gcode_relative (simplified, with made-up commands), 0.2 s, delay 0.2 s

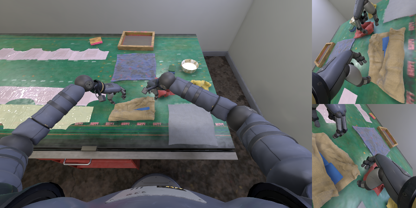R 599 17 920, 0 0 -100, 86 50 0, 46, tips 15 16 125, 24 77 125, 7 78 126, -10 40 66, -21 39 59. L 567 219 913, 0 -1 -100, -67 75 -1, 46, tips 15 -16 124, 23 -77 125, 6 -78 125, -10 -40 66, -22 -39 60. Base. Head 0 55. Camera 122 0 1504, 57 0 -82, 0 -100 0

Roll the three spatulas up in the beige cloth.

T1 G91 G1 X0.0 Y0.0 Z0.0 A0.0 B0.0 C0.0 S46.2
T2 G91 G1 X2.5 Y-9.4 Z-4.4 A-0.5 B-0.5 C-5.9 S46.1
